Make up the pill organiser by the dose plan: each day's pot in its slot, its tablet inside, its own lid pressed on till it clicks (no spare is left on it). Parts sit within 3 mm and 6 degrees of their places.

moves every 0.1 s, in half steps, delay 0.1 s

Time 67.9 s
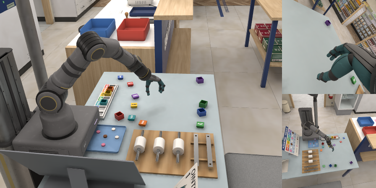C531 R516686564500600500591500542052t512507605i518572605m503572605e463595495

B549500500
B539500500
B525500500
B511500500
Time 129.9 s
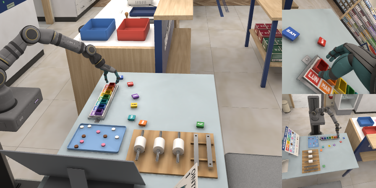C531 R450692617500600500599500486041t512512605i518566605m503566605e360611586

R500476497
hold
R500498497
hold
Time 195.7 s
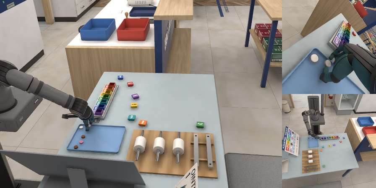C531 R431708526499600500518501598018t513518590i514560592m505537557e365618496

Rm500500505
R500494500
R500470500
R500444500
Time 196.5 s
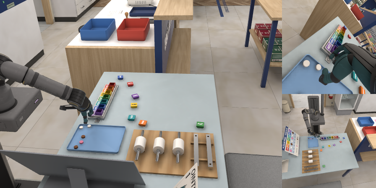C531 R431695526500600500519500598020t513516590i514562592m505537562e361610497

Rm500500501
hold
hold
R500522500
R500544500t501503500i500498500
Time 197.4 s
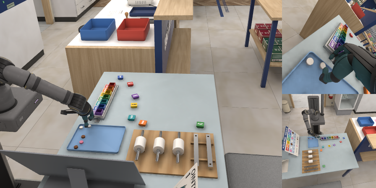C531 R431705526500600500519500598015t514519590i514558590m505537561e364616496

R500524500t501500501i500501501m500500501
R500510500t500501500i500499500
Ri500501500
Rt500502500i500498500
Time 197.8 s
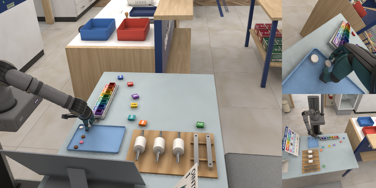C531 R431708526500600500519500598015t514520590i514558591m505537562e364617496

Rt501505500i501496500
hold
Ri500496500
Rt500502500i500496500
Rt500498500i500499500
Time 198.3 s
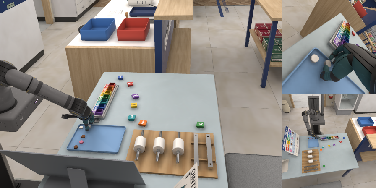C531 R431708526500600500519500598009t515523591i515554591m505537562e364617496

Rt500501499i501498499m500500499
Rt500504498i501496498m500500497
hold
Rt501506498i501494498m500500497
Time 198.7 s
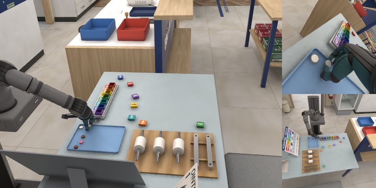C531 R431708526500600500519500598008t514524590i515553591m505537560e364617496

Rm500500497
hold
Rm500500497
hold
Rm500500497
hold
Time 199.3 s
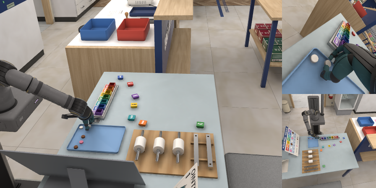C531 R431708526500600500519500598008t515524590i515553591m505537555e364617496

Rt500505498m500500498
Rt500504499i500495499
Rt500501500i500499500m500500501
Rt500499500i500501500
Rt500498500i500502500
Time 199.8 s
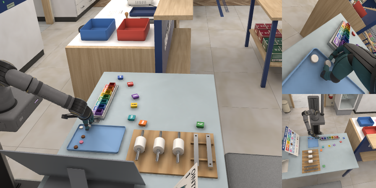C531 R431708526500600500519500598009t515523590i515554592m505537555e364617496

Rt500497500i500502500
Rt500497500i500503499
Rt499494500i499506499m500500502
Rt499493501i499506500m500500504
Rt499493500m500500505
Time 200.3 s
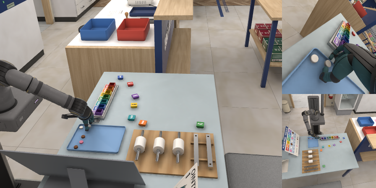C531 R431708526500600500519500598018t514518590i514560591m505537557e364617496

Rm500500505
R500494500
R500470500m500500502
R500444500t500502500m500500501
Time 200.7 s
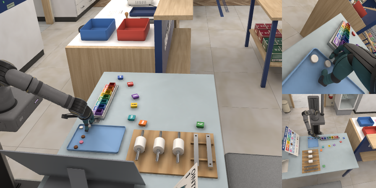C531 R431707526500600500519500598023t514513590i514562592m505536561e364616496

R500426500t500503500m500500501
R500426500
R500450500t500502500
hold
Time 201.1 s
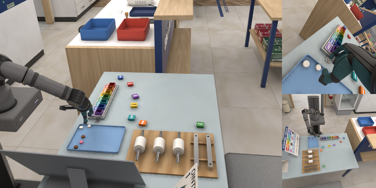C531 R431696526500600500519500598020t513516590i514562592m505536562e361611497

hold
hold
R501520499
R501542499t501502500i500498500
R500558500t500502500
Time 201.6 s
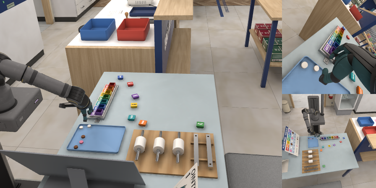C531 R431695526500600500519500598020t513517590i514562592m505536562e361610497

R500560500t500504500i500496499m500500498
R500552500t500499500i500499500m499500500
R499540499t500502499i500497499m500500499
R500522500t501500500i500501500m500500501
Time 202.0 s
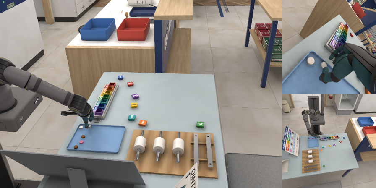C531 R431706526500600500519500598016t514519590i514559591m505536562e364617496

R500510500t500501500
hold
Rt500502501i500498501
Rt500505500i500496500
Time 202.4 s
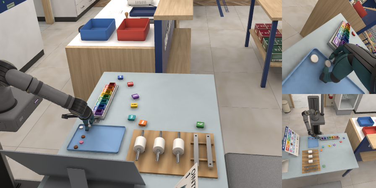C531 R431708526500600500519500598015t514520590i514559591m505536562e364617496

hold
Rt501504500i501495500
Ri501495500
Rt500497500i500498500
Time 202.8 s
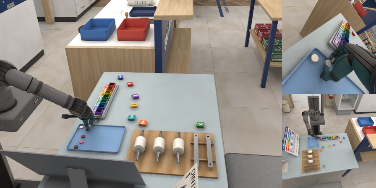C531 R431708526500600500519500598009t514524591i515555592m505536562e364617496

Rt500499499i500499499
Rt500502498i500497498m500500498
Rt500505498i501495498m500500497
hold
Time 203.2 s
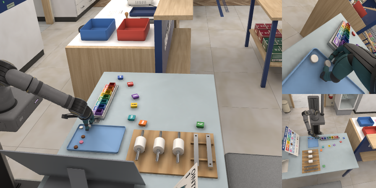C531 R431708526500600500519500598009t514523590i515554591m505537561e364617496

Rt501506499i501494498m500500497
Rm500500497
Ri501494498
Rm500500497
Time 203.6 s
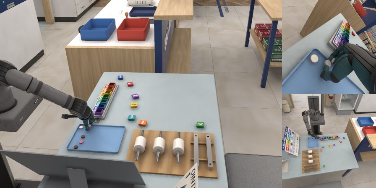C531 R431708526500600500519500598008t514524590i515553591m505537558e364617496

Rt500506498
Rm500500498
Rm500500498
hold
Rm500501498
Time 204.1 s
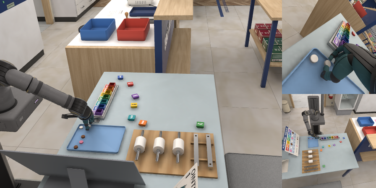C531 R431708526500600500519500598008t514524591i515553591m505537553e364617496

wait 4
Rt501506497
hold
hold
Rt501506498
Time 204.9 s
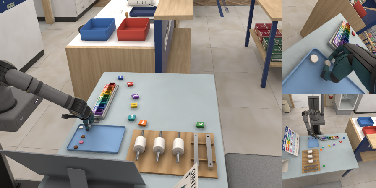C531 R431708526500600500519500598008t514524590i515553592m505538553e364617496

hold
hold
hold
hold
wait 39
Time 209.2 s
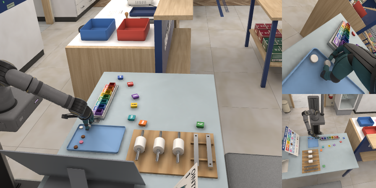C531 R431708526500600500519500598008t515524590i515553592m505538553e364617496

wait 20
Rt500504498i500495498
Rt500501500i500499500
Rt500499500i500501500
Rt500498500i500501500
Rt500498500i500502500
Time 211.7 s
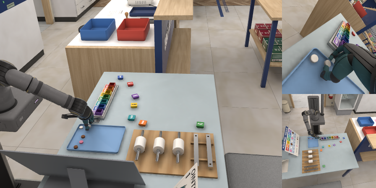C531 R431708526500600500519500598011t514523591i515554592m505538553e364617496

Rt500497500i500503500
Rt499494500i499507499m500500502
Rt499493500m500500505
Rt499496500i499505500m500498506
Rm500499506
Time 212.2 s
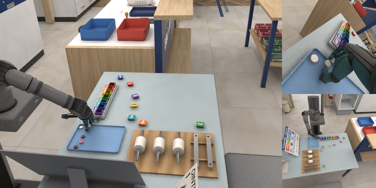C531 R431708526500600500519500598020t514516591i514561591m505537556e364617496

R500492500t500504500i500497501m500500506
R500468500t501505500i501495500
R500438500
R500412500500504500500t501503500i501495500
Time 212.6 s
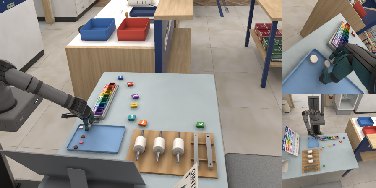C531 R431705526500600500519500598016t514519591i514558592m505537562e363614496

R499406499500510500500t500502500i500495500
R497426497500532500500t500502500i500495500
R497456497501552501500t500503500i500495500
R499480496501568501500t500503500i500495500
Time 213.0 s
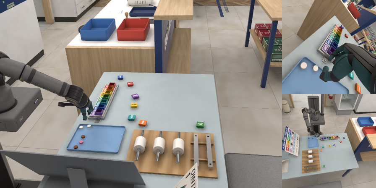C531 R431691526500600500530500595010t514522591i515553592m505537563e356604499

R499492496501572501500t500504500i500495500
R499500496500574500500i501495500
R497508497500570500500t500504500i501495500
R497522497500556500500i501495500
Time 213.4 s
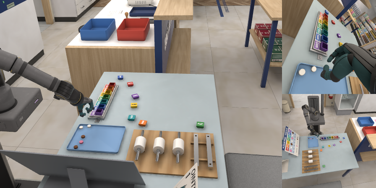C531 R430689525500600500564500577004t514526591i515548592m505537563e352598501

R497532497500538500500t500503500i500495500
R499526496t500504500
R500514497499508499500t500505499i500498499
hold
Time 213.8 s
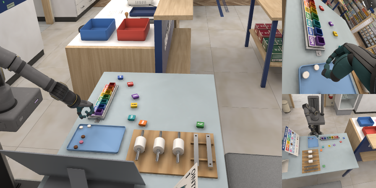C531 R430694525500600500583500556000t514530591i516543592m505537563e351596503

R500500500500500500500t500505500
hold
Rt500504500
R501504501t501501499i501497499m500500499
R503520503t501502498i501497498m500500497
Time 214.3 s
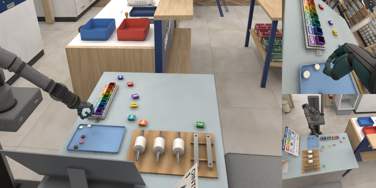C531 R430694525500600500583500556000t514534591i516543592m505537563e351596503

R504536504
R503548503i500497498m500500497
R501548501m500500497
R500542503
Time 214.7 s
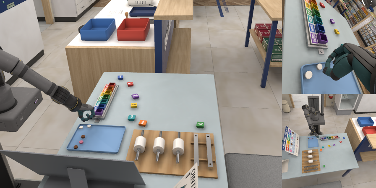C531 R430700525500600500583500556000t515534590i516542591m505537559e354601500

R500532503
R500522500t500501499i500498499
R500512497
R502506487
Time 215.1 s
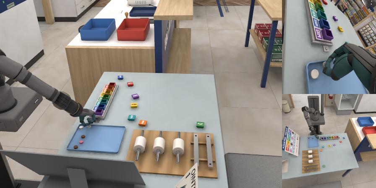C531 R430706526500600500583500556000t515533590i516542591m505537558e356604499

R502502479
R504502472t501504498i501496498
R504502472t501506497i501495497m500500498
R504500472t501507497i501495497
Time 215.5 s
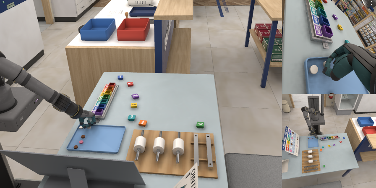C531 R431706522500600500583500556000t515533590i516541591m505537558e355605497

R504500475i501495497m500500498
R502500482m500500498
Rm500500498
R502494496m500500498
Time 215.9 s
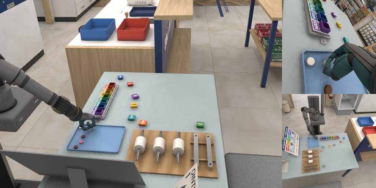C531 R431706519500600500583500556000t514533590i516542591m505537555e355606496

R501486499t501506497i501495497
R503476500t500500499i500502499m500500501
R504468502t499490501i498513501m500498504
R503464500t499485501i497519501m500500505
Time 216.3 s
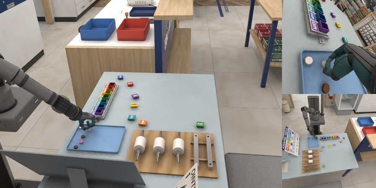C531 R431704518500600500583500556000t514533590i516543591m505537554e354603498

R503464500t500485501i498517501m500500504
R500476500t500490500m500501505
R500488500m500500504
hold
